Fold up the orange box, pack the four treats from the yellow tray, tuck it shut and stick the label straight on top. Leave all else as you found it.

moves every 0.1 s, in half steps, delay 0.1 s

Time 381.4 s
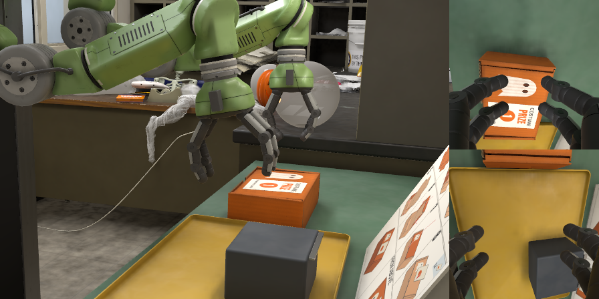C512 R506556472522597494593477472093t519445646i518554647m482554647r482446647e419521480 L537556543504599488598494480038t518527647i518473646m482473647r482526647e464517568

R434452461491500478500 L477532406509510500500
R434456461492500476500 L481532406511512501500
R440458464491500478500e426520515 L484532414509510500500e508498475
R461474479494500486500 L490518448505506498500
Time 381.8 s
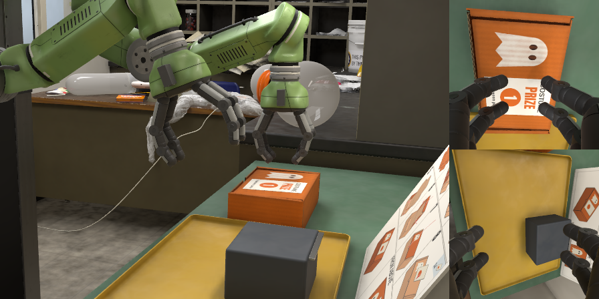C512 R492545464540591489587459473093t519445646i518554647m482554647r482446647e400523482 L532564522503600497596496472038t518527647i518473646m482473647r482527647e464519559

R486490493 L497504483
R497498501 L500498500
hold
hold
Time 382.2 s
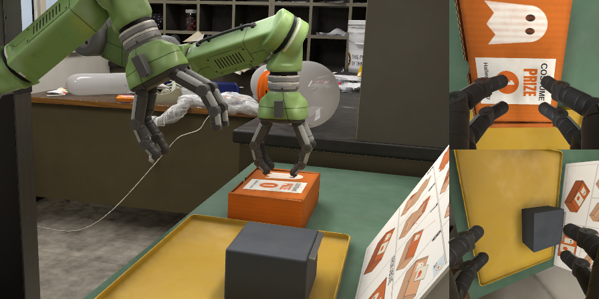C512 R488541461545588486584453475093t519445646i518554647m482554647r482446647e394525483 L531566515503600500595497469038t518527647i518473646m482473647r482527647e464518556

hold
Re497488501 L497518501e499498502
L497536501
L499532502
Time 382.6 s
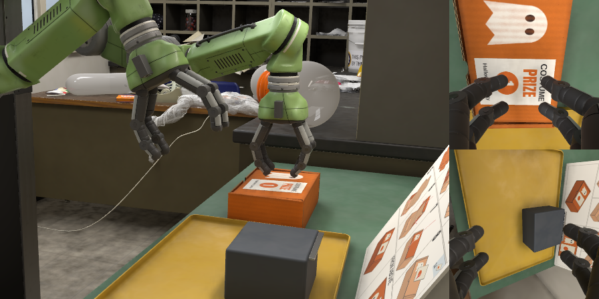C512 R488541461545588486585453475093t519445646i518554647m482554647r482446647e394524483 L531568515503600499595497469038t518527647i518473646m482473647r482527647e464518556

L499520502
L500514500
R497498501 L497514501
L497516501
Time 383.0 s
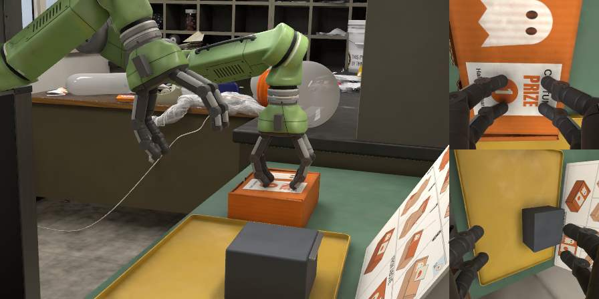C512 R488541461545588486584453475093t519445646i518554647m482554647r482446647e394524483 L531572515504600499595496469038t518527647i518473646m482472646r482526646e464519556

L497512501
L497500501r500502501
L492486503
L471484510r500501500
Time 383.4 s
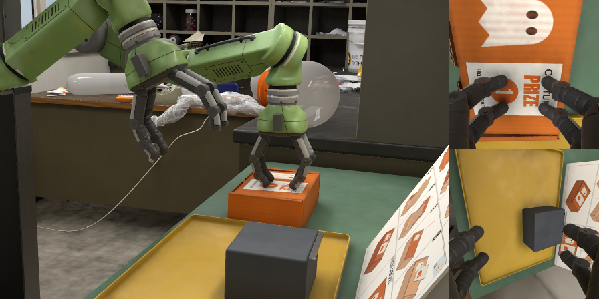C512 R487541461545588486584453475093t519445646i518554647m482554647r482446647e394524484 L531572515503600499595496469038t518527647i518473646m482473646r482527647e464519556

L450492516
L460504514
L484512505
L497520501
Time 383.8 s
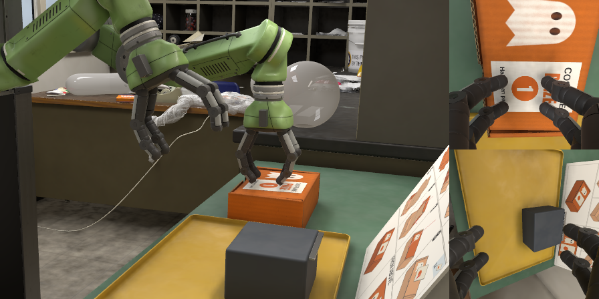C512 R487541461545588486584453475093t519445646i518554647m482554647r482446647e394524484 L524571518504600499595496469038t518527647i518473646m482473647r482528647e457521560

L503520499
hold
L499514502
hold
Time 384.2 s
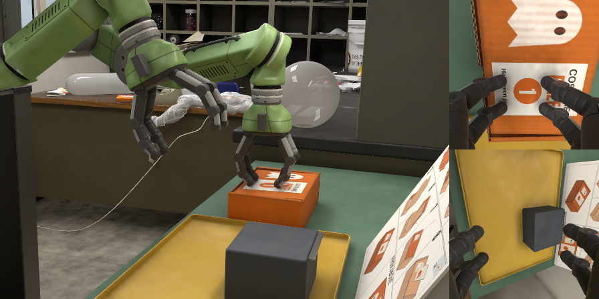C512 R487541461545588486584453475093t519445646i518554647m482554647r482446647e394524484 L523573517504600499595496469039t518526647i518472646m482472646r482527646e458521559

Lt500501500i500502501m500502501
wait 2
L499496502t500507500i500495501m500496501r500507501
L500476504t500511500i500489501m500489501r500513501
L502442510498498499500t500509500i500489500m500489500r500511500
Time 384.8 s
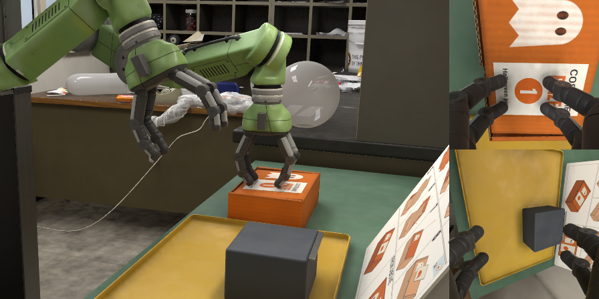C512 R487541461545588486584453475093t519445646i518554647m482554647r482446647e394524484 L523572518503600499595497469045t518531647i518470647m482471647r482531647e458521559

L501422525496494500500i500494499m500494499r500505499
L510434556491488500500
L522456587487484500500
L528468598487482500500
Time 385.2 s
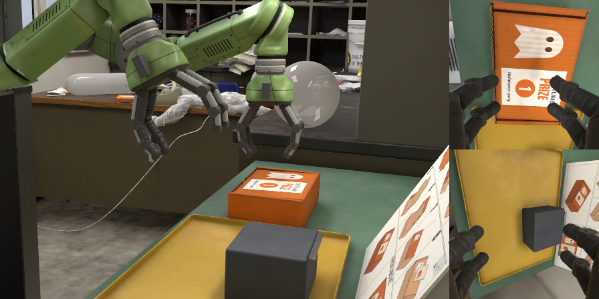C512 R487541461545588486584453475093t519445646i518554647m482554647r482446647e394524484 L526558526504600494597495476059t518538647i518462647m482463647r482538646e457516562

L529470599487480500500
L529472599486480502500
L528472598486480502500
L528470598487480500500
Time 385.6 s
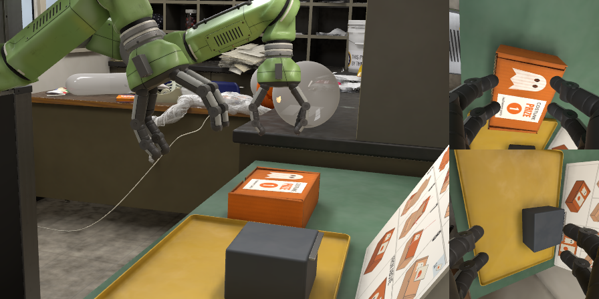C512 R488541461545588486585453475093t519445646i518554647m482554647r482446647e394524484 L533552548504598483599494491059t518538647i518462646m482462646r482538646e457514571

L525470590487482498500
L515482556492488498500
hold
hold
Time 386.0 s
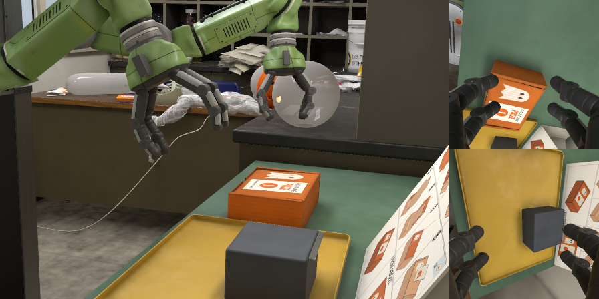C512 R488541461545588486584453475093t519445646i518554647m482554647r482446647e394524484 L537547563507597475600493503059t518538647i518462646m482462646r482538646e459511577

hold
hold
hold
hold
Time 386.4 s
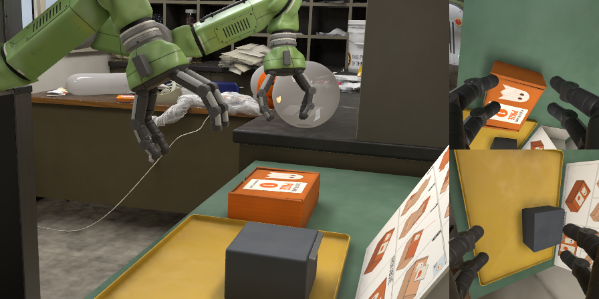C512 R488541461545588486584453475093t519445646i518554647m482554647r482446647e394524484 L537547563507597476600493503059t518538647i518462646m482462646r482538646e460511577

hold
hold
hold
hold
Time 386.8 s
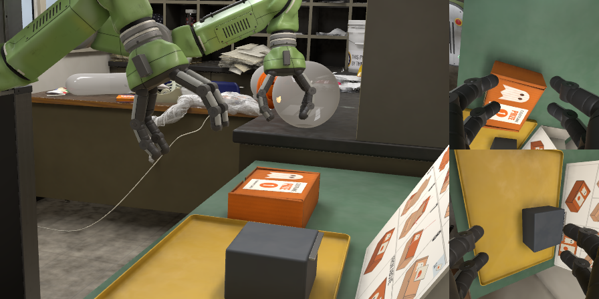C512 R488541461545588486584453475093t519445646i518554647m482554647r482446647e394524484 L537547563507597476600493503059t518538647i518462646m482462646r482538646e459511577

hold
hold
hold
hold
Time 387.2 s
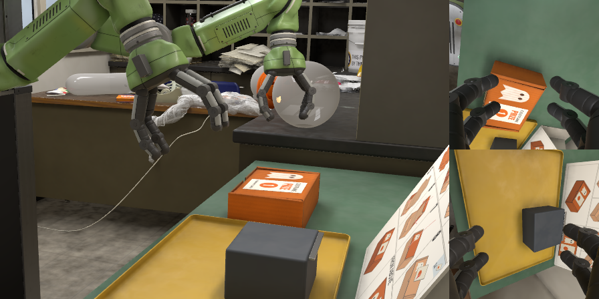C512 R488541461545588486584453475093t519445646i518554647m482554647r482446647e394524484 L537547563507597476600493503059t518538647i518462646m482462646r482538646e459511577

done
